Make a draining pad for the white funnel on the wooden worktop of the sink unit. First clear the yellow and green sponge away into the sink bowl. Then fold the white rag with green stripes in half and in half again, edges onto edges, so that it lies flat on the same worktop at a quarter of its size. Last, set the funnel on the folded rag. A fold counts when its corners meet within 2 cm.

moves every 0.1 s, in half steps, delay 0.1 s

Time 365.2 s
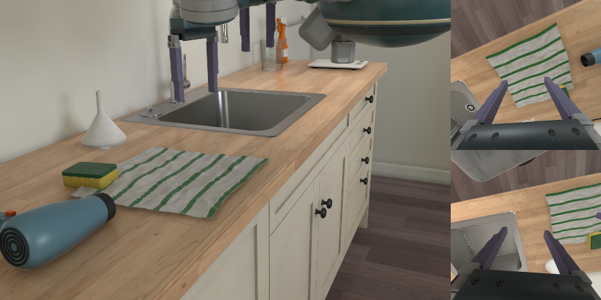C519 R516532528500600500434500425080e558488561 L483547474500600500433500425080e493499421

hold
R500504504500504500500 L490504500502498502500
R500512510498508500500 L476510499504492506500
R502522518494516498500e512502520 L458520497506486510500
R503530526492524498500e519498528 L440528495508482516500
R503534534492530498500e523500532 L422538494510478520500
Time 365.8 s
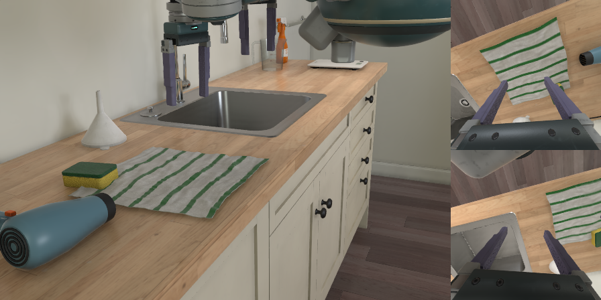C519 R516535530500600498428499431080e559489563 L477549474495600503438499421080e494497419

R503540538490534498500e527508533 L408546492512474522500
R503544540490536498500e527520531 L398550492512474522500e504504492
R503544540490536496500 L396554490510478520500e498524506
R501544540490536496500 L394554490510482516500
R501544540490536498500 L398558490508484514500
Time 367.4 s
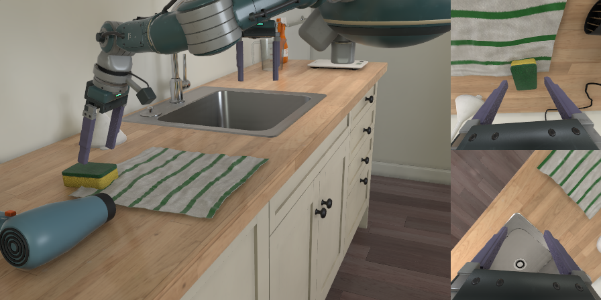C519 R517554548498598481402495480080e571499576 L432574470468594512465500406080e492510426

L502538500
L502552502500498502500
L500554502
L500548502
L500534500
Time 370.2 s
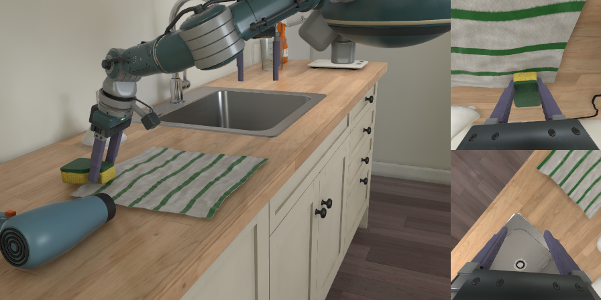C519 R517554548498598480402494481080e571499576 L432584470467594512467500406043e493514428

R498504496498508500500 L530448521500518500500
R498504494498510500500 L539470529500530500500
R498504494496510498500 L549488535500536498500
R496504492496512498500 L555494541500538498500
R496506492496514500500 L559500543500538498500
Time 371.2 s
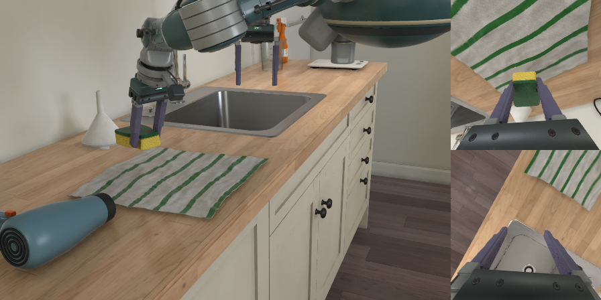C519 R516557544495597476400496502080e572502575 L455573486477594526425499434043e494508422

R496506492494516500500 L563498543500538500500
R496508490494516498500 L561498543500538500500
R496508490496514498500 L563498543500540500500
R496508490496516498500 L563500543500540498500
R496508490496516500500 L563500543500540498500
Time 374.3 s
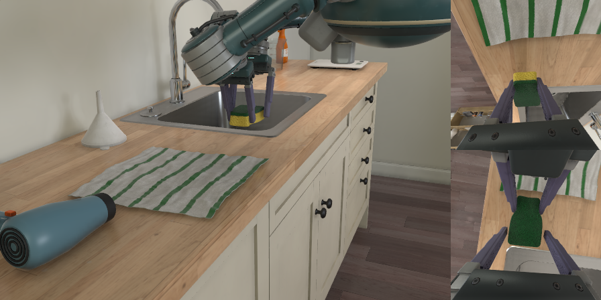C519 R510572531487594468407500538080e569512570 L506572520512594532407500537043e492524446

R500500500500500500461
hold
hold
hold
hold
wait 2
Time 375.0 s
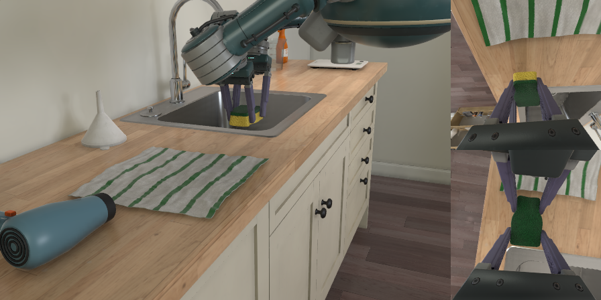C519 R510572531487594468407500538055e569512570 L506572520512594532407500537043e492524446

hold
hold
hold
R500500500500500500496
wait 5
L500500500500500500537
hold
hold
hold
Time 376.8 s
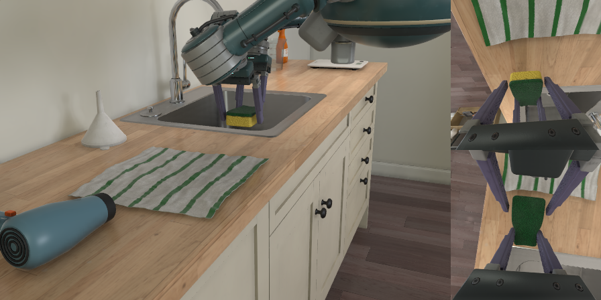C519 R510572531487594468407500538043e569512570 L506572520512594532407500537080e492524446

Le490482500
Le486476500
R502500506 L498498494
R508498522 L492492478
R511500536500502500500 L483486458
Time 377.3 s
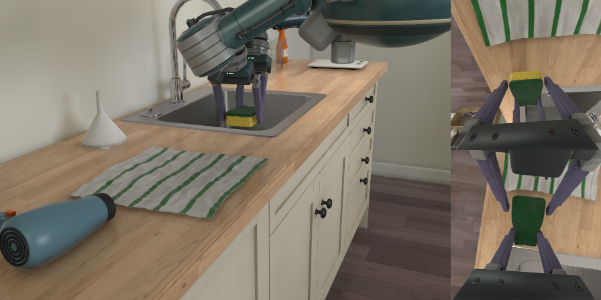C519 R510572531487594468407500538043e570512571 L505572519512594532407499537080e490519444

R509500546500508500500 L477480436
R503498546500518500500 L474474419
R497498542500528500500 L474470403498502500500
R491498536502536500500 L474468395
R489498534502538500500 L476466390498502500500
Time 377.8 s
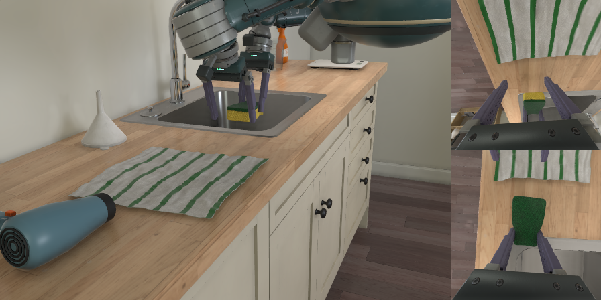C519 R511572541484594470412500548043e575511574 L500567503512594532407499537080e491509428

R489498534500538500500 L478464390498502500500
R489498538500538500500 L480464388496502500500
R491498532500534500500 L484470404
R494498520 L491482444e539452473
R498498508500508500500 Le516498488
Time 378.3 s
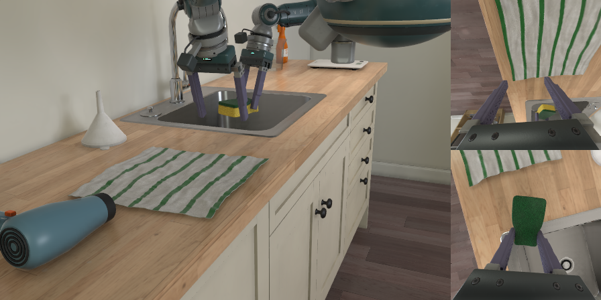C519 R509572550475594477432500573043e578511576 L495558476512595530408500539080e504482409

hold
Le502518494
R498500502500502500500 L500498488498500500490
R496500516500516500500 L495484454e539484475
R493498526500526500500 L492474424e563466467
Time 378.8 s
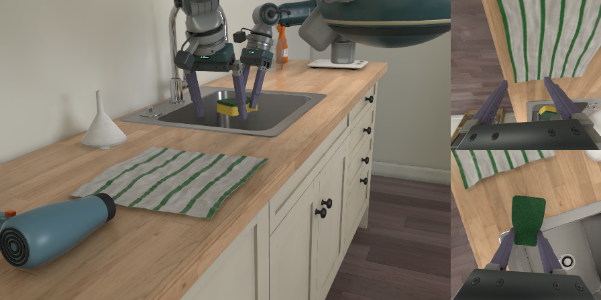C519 R508571551474594478435500576043e578511577 L495557474512595530408500539080e506483407

R494500522500522500500 L493478438e553480473
Le522508488
hold
Le500526496
R500500500 L498500496498500500486
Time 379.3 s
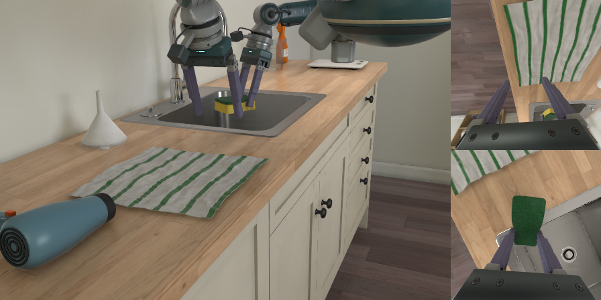C519 R507571555472594481445500584043e579511577 L494554463512595529408500539070e516480401

R498500512502512500500 L497486466
R493498528502526500500 L494472428498502500500
R495498526500524500500 L496474430e556496481
L497488464e530514487
Le508520494
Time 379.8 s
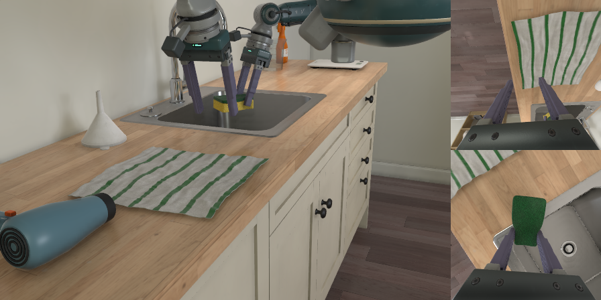C519 R506571558470594485455500589043e579510578 L493550453512595528408500539056e524480398

R498500506500504500500 L500496488498500500487e510520494
R494500520500518500500 L497482452e536518487
R493500536500532500500 L496470418498500500478
R493502546500538500500 L496466410498502500500e552506489
R493502552500538500500 L496470424498502500484e538504493
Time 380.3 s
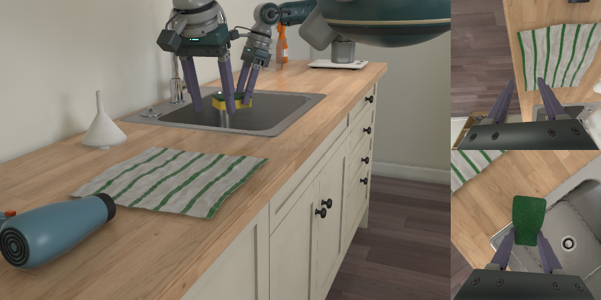C519 R506571562468594488466500594043e579510578 L492546444512595528408500539046e531485396

R493502554500540500500 L499478446e520504498
R491500554502540500500 L499488466
R493502554502538500500 L500494482
R493502554502538500500
R495506550500538502500 L500500500
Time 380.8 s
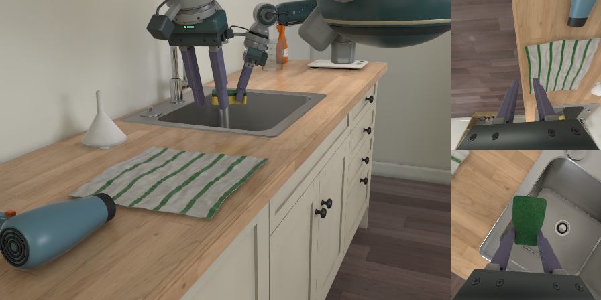C519 R504572575466594500499500600043e579510578 L492542431512595527408500540030e537485395

R495508548500540502500
R497514544500540500500
R497524540502536500500
R499548536502530500500
R499568532502522500500
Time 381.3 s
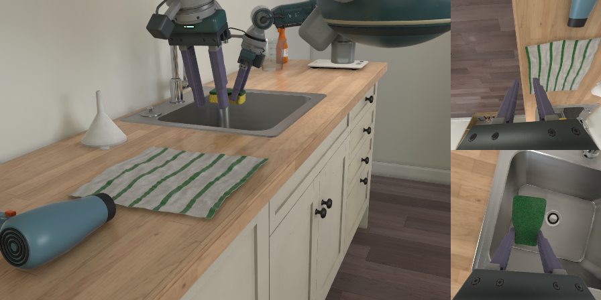C519 R503574587468594511532500595043e577511576 L492542431512595527408500540030e536485395

R498578520500514500500
R500570508500510500500
R500554502
R500534500500504500500
R500516500
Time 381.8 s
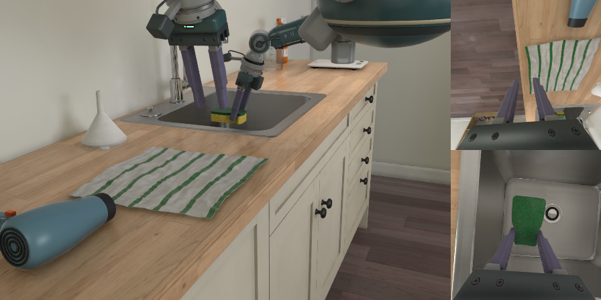C519 R503591592470594515544500590043e572517569 L492542431512596527408501540030e536485395

hold
hold
hold
R500504500 L500504500
R498516500e498514498 L500516500e502516500
R500530500e500530500 L500530500e502532500
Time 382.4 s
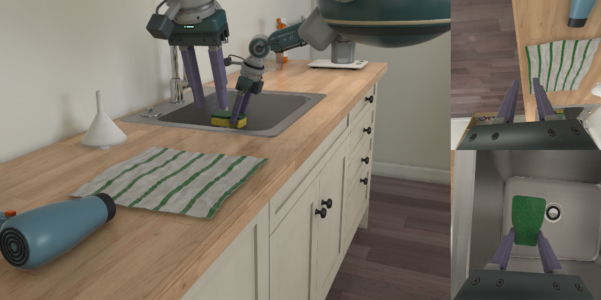C519 R503593592470594515545500589043e571518568 L492542431512595527408501540030e536485395

R500542500e500544500 L500542500e502544500
R500552500e498548494 L500552500e502546500
R500558500e494550492 L500558500e502548500
R500552500e498548496 L500552500e502548500
R498546500e500546500 L500546500e502546500
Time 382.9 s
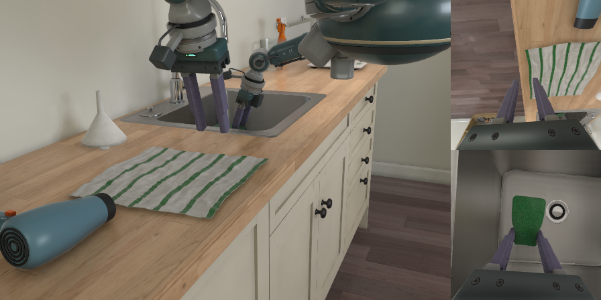C519 R503604592470594515545500589043e570528566 L492553431512595527408501540030e536495395

R498546500e500548500 L500546500e502546500
R500550500e500548500 L500550500e500550500
R500548500e500548500 L500548500e500548500
R500546502e502546502 L500546500e500548500
R500546500e502548500 L498546500e500548500
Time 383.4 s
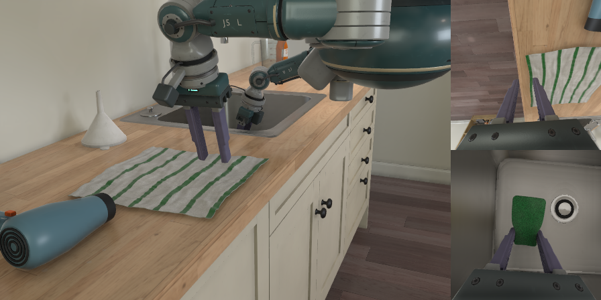C519 R502616591470594515545500589043e570540566 L492565431512595527408501540030e536507395

R500546500e500546500 L500546500e502546500
R500544500e502546502 L500544500e502546500
R498536500e504544508 L500536500e502546500
R500524500e506534510 L500524500e500536500
L500512500
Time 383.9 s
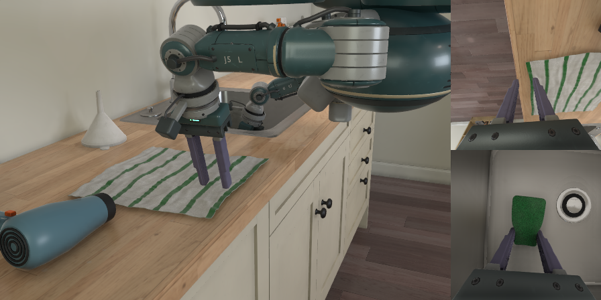C519 R502628591470594515545500589043e571553567 L492576431512596527408500540030e536521395

R500502502
hold
hold
hold
hold
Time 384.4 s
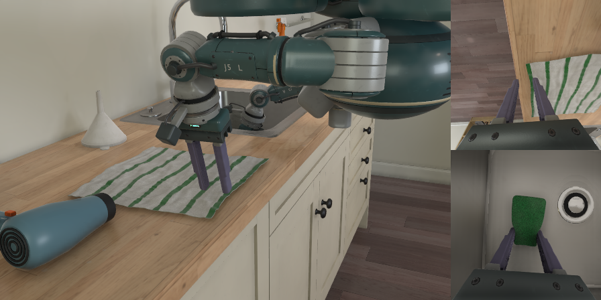C519 R502628592470594515545500589043e571553567 L492577431512596527408501540030e536521395

R500504500
R500508500 L500500500
R500512498
R500514498
R500514500
R502498500
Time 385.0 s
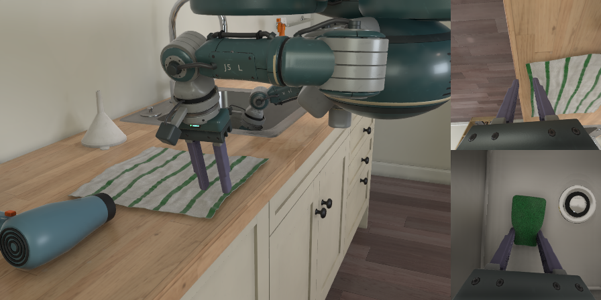C519 R502630592470594515545500589043e570554566 L492577431512595527408500540030e536521395

hold
hold
hold
hold
hold
